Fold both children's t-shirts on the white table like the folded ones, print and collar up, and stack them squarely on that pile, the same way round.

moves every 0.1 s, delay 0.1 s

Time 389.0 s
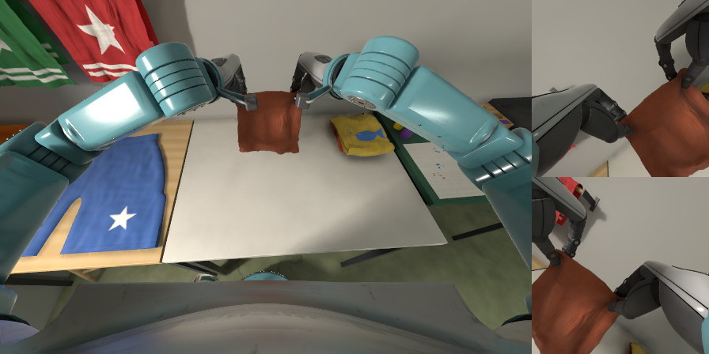C557 R515561352478590538484458589003t516534625i522551626m509552627e596555295 L482561350517590541496542409003t516467625i522449626m505450627e405556298 E500557

hold
hold
hold
hold
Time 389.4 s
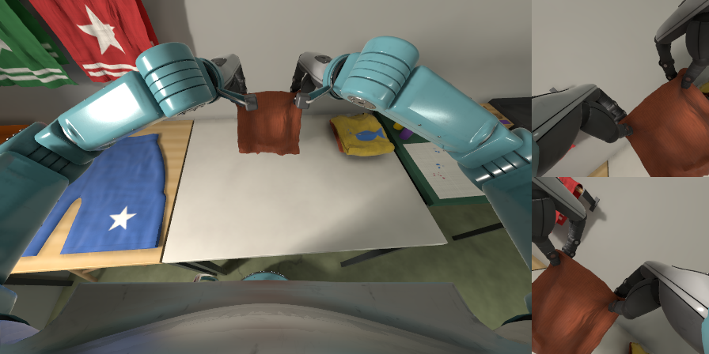C557 R515561352478590538484458589003t516534625i522551626m509552627e596555295 L482561350517590541496542409003t516467625i522449626m505450627e405556298 E500557

hold
hold
hold
hold
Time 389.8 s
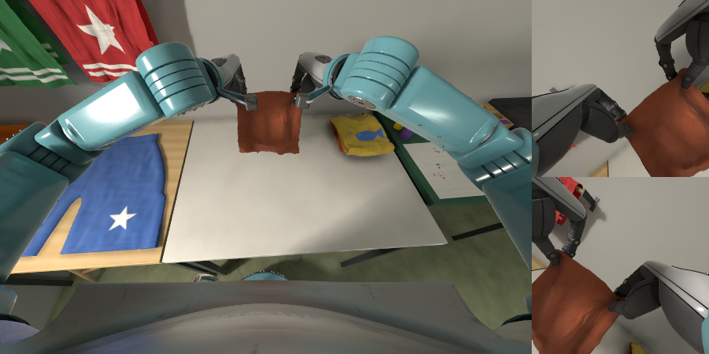C557 R515561352478590538484458589003t516534625i522551626m509552627e596555295 L482561350517590541496542409003t516467625i522449626m505450627e405556298 E500557

hold
hold
hold
hold
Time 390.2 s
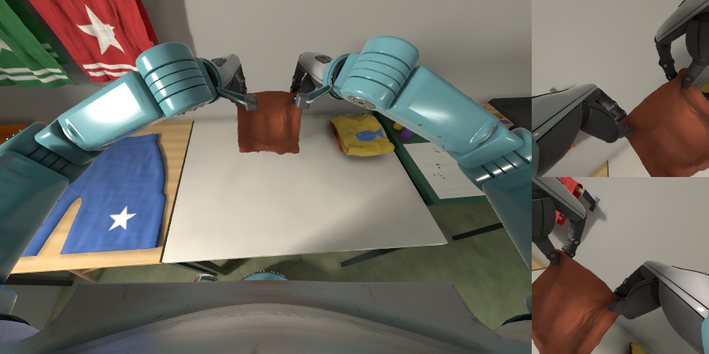C557 R515561352478590538484458589003t516534625i522551626m509552627e596555295 L482561350517590541496542409003t516467625i522449626m505450627e405556298 E500557

hold
hold
hold
hold
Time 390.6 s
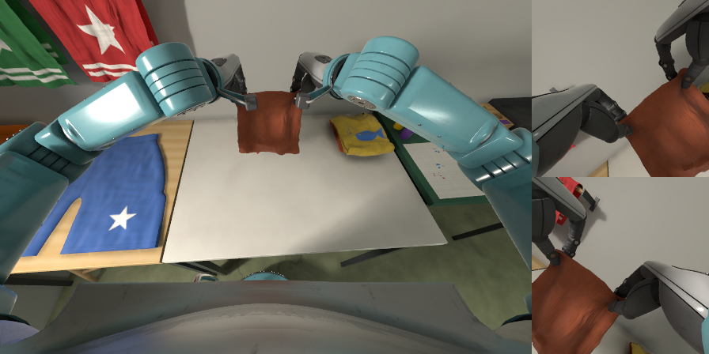C557 R515561352478590538484458589003t516534625i522551626m509552627e596555295 L482561350517590541496542409003t516467625i522449626m505450627e405556298 E500557

B500496500
B500488501
B500477502
B501467502
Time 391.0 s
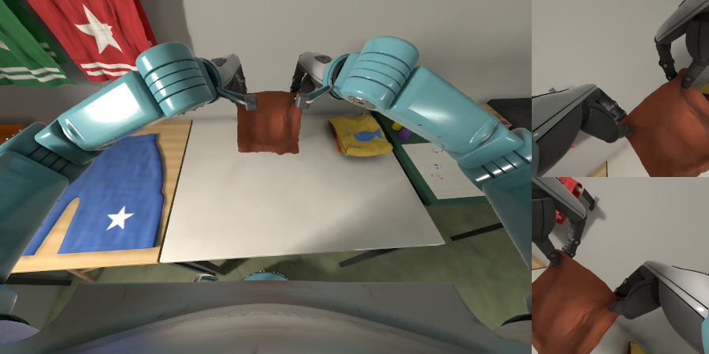C557 R516561352478590538484458589003t516534625i522551626m509552627e596555295 L482561350517590541496542409003t516467625i522449626m505450627e405556298 E500557

B501458503
B501451504
B501444504
B501439505
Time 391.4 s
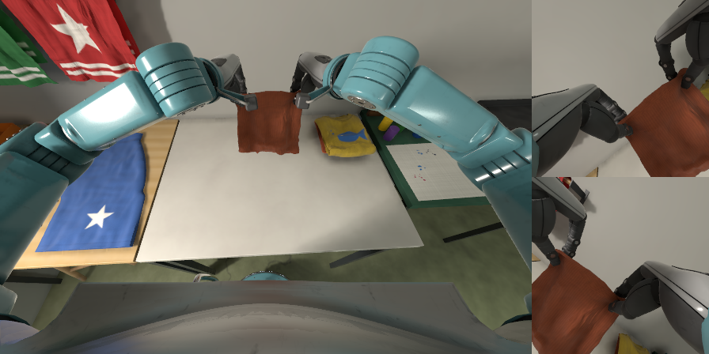C557 R515561352478590538484458589003t516534625i522551626m509552627e594555295 L482561350517590541496542409003t516467625i522449626m505450627e403556298 E500557

B502436505
B502434505
B501434505
B501436505
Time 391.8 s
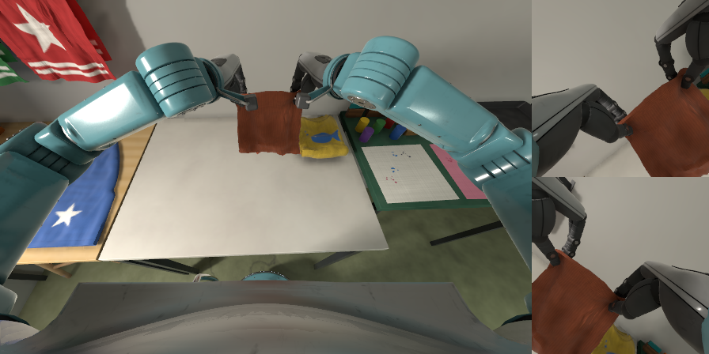C557 R515561352478590538484458589003t516534625i522551626m509552627e593555294 L482561350517590541496542409003t516467625i522449626m505450627e402556298 E500557

B501438505
B501442504
B501449504
B501456503
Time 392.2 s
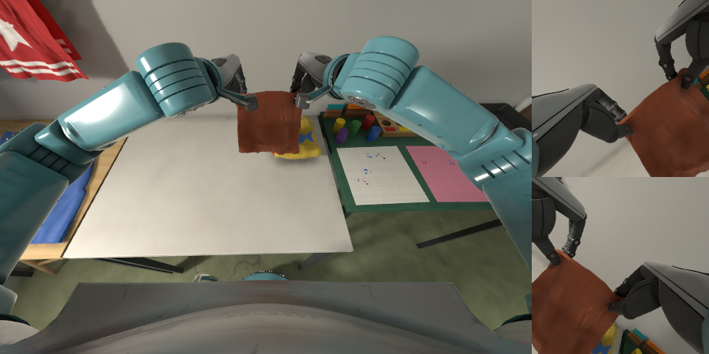C557 R515561352478590538484458589003t516534625i522551626m509552627e593555294 L482561350517590541496542409003t516467625i522449626m505450627e402556298 E500557

B501464503
B501473502
B501483501
B500493500
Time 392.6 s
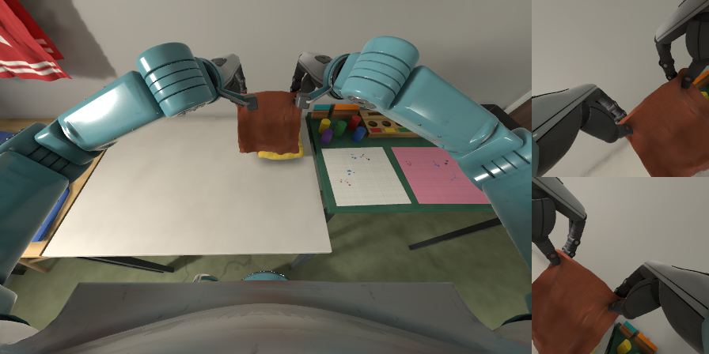C557 R515561352478590538484458589003t516534625i522551626m509552627e595555295 L482561350517590541496542409003t516467625i522449626m505450627e404556298 E500557

hold
hold
hold
hold
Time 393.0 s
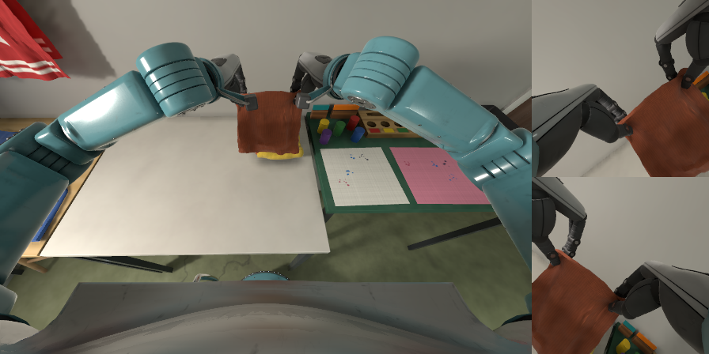C557 R515561352478590538484458589003t516534625i522551626m509552627e597555295 L482561350517590541496542409003t516467625i522449626m505450627e406556298 E500557

hold
hold
hold
hold
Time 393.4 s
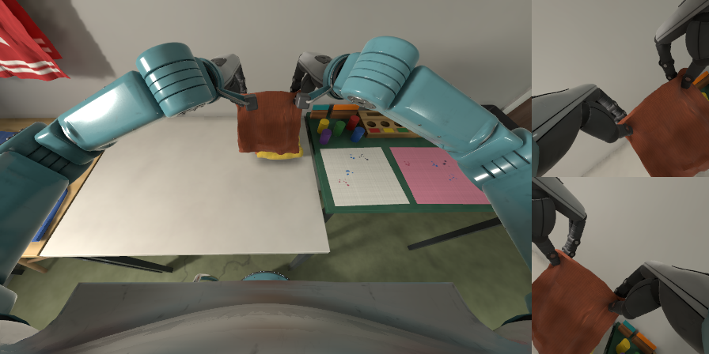C557 R515561352478590538484458589003t516534625i522551626m509552627e596555295 L482561350517590541496542409003t516467625i522449626m505450627e405556298 E500557

hold
hold
hold
hold
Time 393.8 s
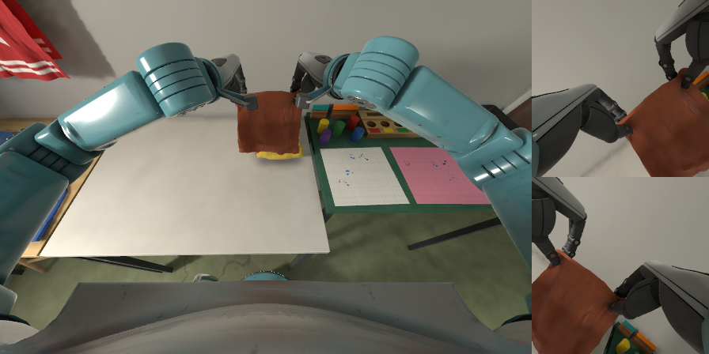C557 R515561352478590538484458589003t516534625i522551626m509552627e596555295 L482561350517590541496542409003t516467625i522449626m505450627e405556298 E500557

hold
hold
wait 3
R502500505 L502499506501500500500
R504499510501501500500 L504499512
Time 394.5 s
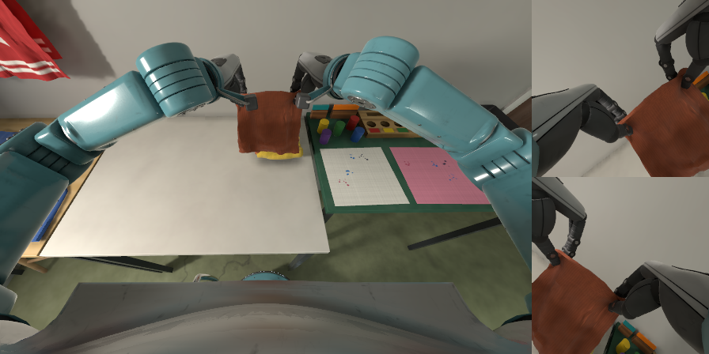C557 R515561353478590538484458589003t516534625i522551626m509552627e596555295 L482561351517590541496542409003t516467625i522449626m505450627e405556298 E500557

R505498514502502501500 L505499515502501500500
R504498515503502501500 L505499516502501499500
R505499516503501500500 L505499518503501499500
R505499518503501500500 L505499520503501500500
